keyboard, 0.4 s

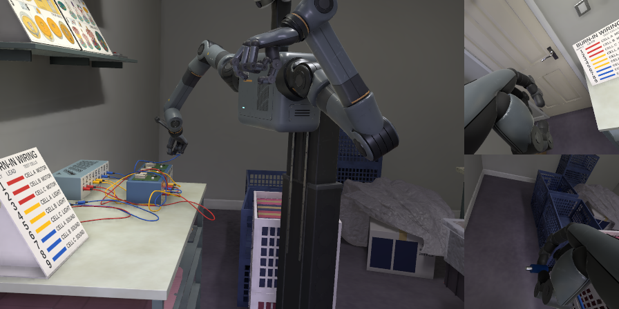R -268 377 2280, -30 95 12, 53 6 85, 0, tips 15 36 107, 25 56 109, 6 45 63, -14 43 56. L 45 9 1080, -19 98 -7, 92 20 35, 10, tips 18 -28 107, 26 -65 109, 6 -44 75, -13 -40 67. Base. Camera 1307, 1 16 99, 100 -4 0

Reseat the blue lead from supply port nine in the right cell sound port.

R> d69 f38 s65 k2 q9
